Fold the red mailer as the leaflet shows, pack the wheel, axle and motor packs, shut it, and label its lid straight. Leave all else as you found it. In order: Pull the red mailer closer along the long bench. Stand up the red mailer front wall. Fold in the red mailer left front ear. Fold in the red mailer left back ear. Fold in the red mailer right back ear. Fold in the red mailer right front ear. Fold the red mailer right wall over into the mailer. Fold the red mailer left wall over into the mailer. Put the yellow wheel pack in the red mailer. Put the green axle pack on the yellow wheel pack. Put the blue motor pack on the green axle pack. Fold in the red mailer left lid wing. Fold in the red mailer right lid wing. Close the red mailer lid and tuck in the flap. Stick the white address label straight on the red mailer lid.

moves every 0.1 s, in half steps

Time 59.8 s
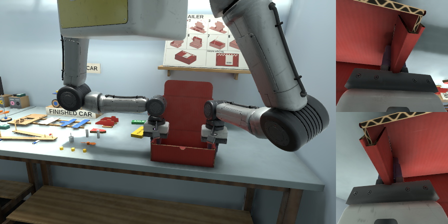C516 R548595434500600500401500514009e570533357 L493595442500600500401500514009e411544450

hold
hold
hold
hold
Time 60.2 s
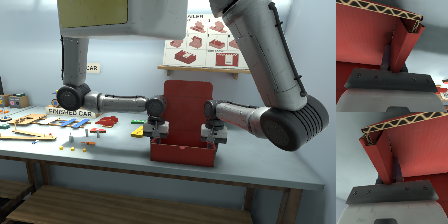C516 R548595434500600500401500514009e571533357 L493595442500600500401500514009e411544450

R496524501 L496528501
hold
hold
hold
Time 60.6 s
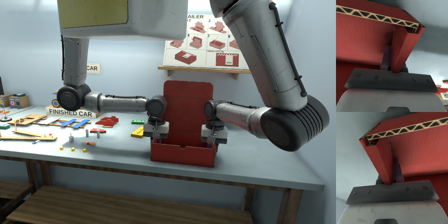C516 R548595434500600500401500514009e570533357 L493595442500600500401500514009e411544450

hold
hold
hold
hold
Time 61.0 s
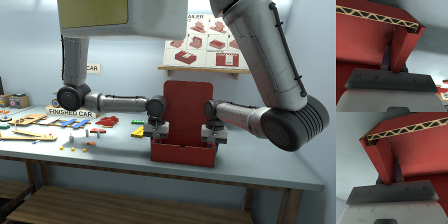C516 R548595434500600500401500514009e570533357 L493595442500600500401500514009e411544450

hold
R496524501500500502521 L496528501500500502520
L496526501
hold
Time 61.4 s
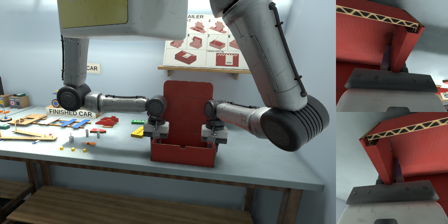C516 R548595434499600500401499514009e571533357 L493595442500600500401500514010e411544450

hold
hold
hold
hold
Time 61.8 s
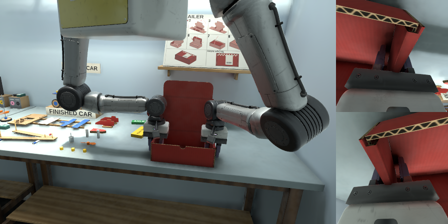C516 R548595434499600500401499514030e570533357 L493595442501600500401501514029e411544450

R500522500
R502522500501500492500 L494526501502498510500
R504520499499500482500 L492524499502498520500
R504520499497500474500 L490524500503500528500
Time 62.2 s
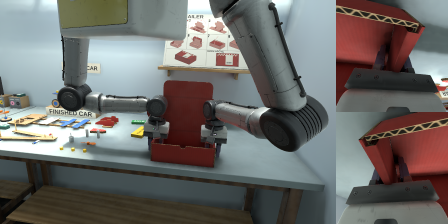C516 R549595434504600500401504514030e570534357 L492595442495600501401495514029e413544450

R504520499497500472500 L492526501504500532500
R500522500496500476500 L496526501503500528500
R496524499497500486500
hold
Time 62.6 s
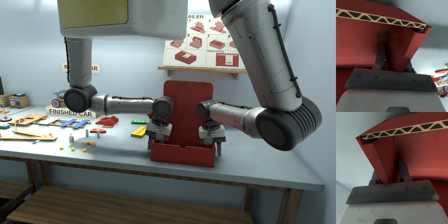C516 R550595434518598497403518513030e569534360 L491595442482598503403482514029e418545449

hold
hold
R489492498501502506500 L498492498499500496500
R489466498503502514500 L500468498498500488500
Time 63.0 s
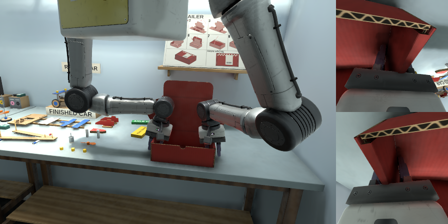C516 R550594434516599498402516513030e569535359 L491595442483599502403483514029e418545449

R495468497502502510500 L499468496
R502486500501500504500 L502486500500500498500
hold
hold
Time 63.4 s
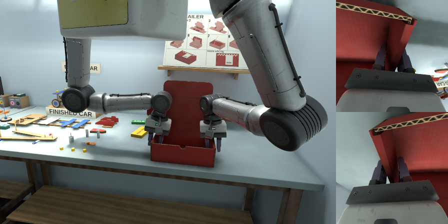C516 R549590434511599498402511514030e571534358 L491590442487599502402487514029e416545449

hold
hold
R500504500
L500504500
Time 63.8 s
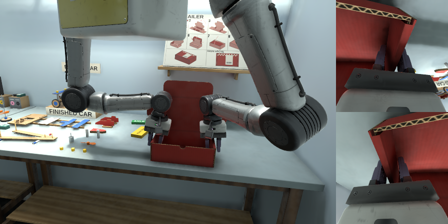C516 R549590434511599498402511514030e570533358 L491590442487599502402487514029e416545449

R498504500
hold
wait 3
R500504500e500492500 L500504500e499490504
Re498484500 Le501482504
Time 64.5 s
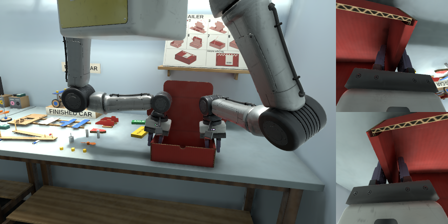C516 R549590434511599498402511514030e570533358 L491591442487599502402487514029e416544449

Re494476501 Le500472502
Re492472501 Le500468498
Re490470502 Le502464498
Re488468502 Le502462498
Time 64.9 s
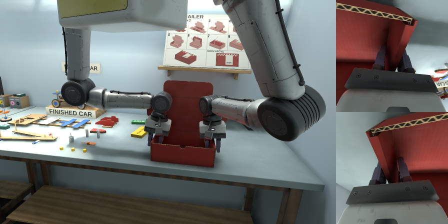C516 R549590434511599498402511514030e569527359 L491591442486599502402486514029e417538449

Re489468504 Le504462497
Re491470504 L502500500e504464497
R500500500e492474503 Le504470497
Re494480503 Le502476498
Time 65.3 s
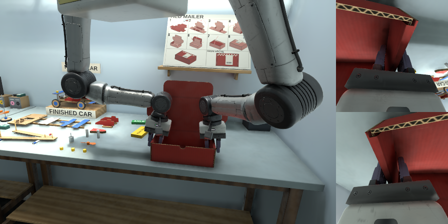C516 R549591434511599498402511514030e567521360 L491591442487599502402486514029e418530449

R500498500 L500500500
hold
R500500500
hold
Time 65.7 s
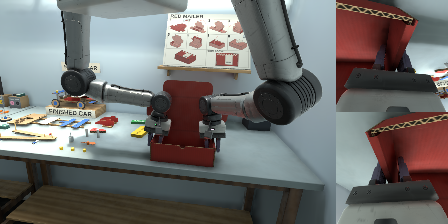C516 R549590434511599498402511514030e566520360 L491591442487599502402487514029e418529449

hold
hold
R499500496500502500500 L498500498 B501498504
R496500491500504500500 L496500499500504500500 B502496508
R495500487500506500500 L496500499500506498500 B503494513
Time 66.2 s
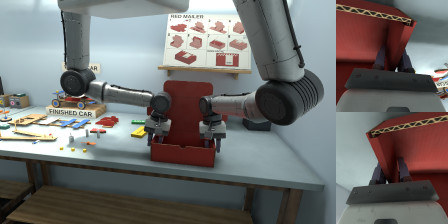C516 R549590434511599498402511514030e567520360 L491591442487599502402487514029e418529448

R493500485500506500500 L496500499500506498500 B504492516
R491500483500508500500 L493500497500508500500 B505491519
R490500481500508500500 L493500497500508502500 B506490520
R490500481500508500500 L494500499500508500500 B505490521
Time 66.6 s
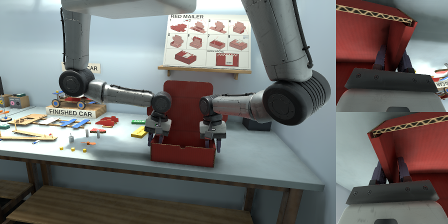C516 R549590434511599498402511514030e572520362 L492591442487599502402487514029e418529445

R489500482500508500500 L494500501500508500500 B505490520
R489500484500508500500 L491500498500508500500 B505491518
R492500489500506500500 L494500501500506500500 B503492515
R496500491500506500500 L496500501500506500500 B502494512
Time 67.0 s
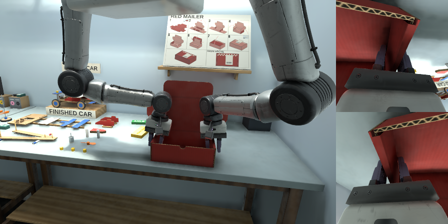C516 R549590434511599498402511514030e577521363 L492591442487599502402487514029e418528442

R494502489 B502496508
hold
hold
hold
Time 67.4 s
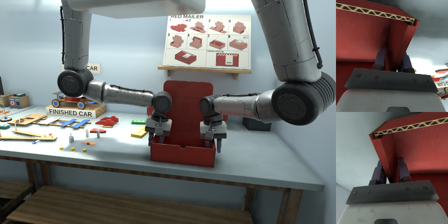C516 R549590433511599498402511514030e578521363 L492591442487599502402487514029e418528441

hold
hold
L500498500
L500492498499500496500
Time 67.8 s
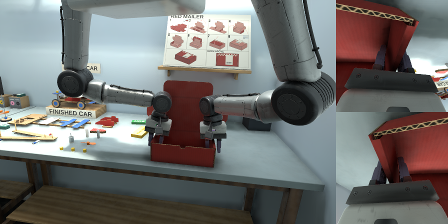C516 R549590433511599498402511514030e578521363 L492590442487599502402487514029e418528441

L502462500497500484500
R498494500 L504430499498500476510
R494462503502500512500 L498420500499500482500
R496428501502500522500 L488430502499500492519
